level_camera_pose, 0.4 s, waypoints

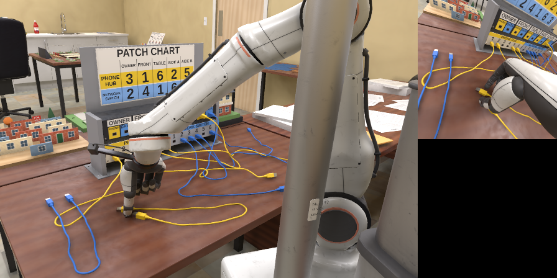R -207 487 760, -19 98 -3, -13 0 99, 16, tips 21 40 177, 22 93 178, 8 62 105, -14 57 94, -30 55 85. Base. Camera 508, 1 36 93, 100 -2 0
R448622440481598497487500599016t500500500i500500500m500500500r500500500l500500500 B500500500

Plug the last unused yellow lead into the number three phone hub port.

R448622441481598497488500599008t500505500i501494500m499500500
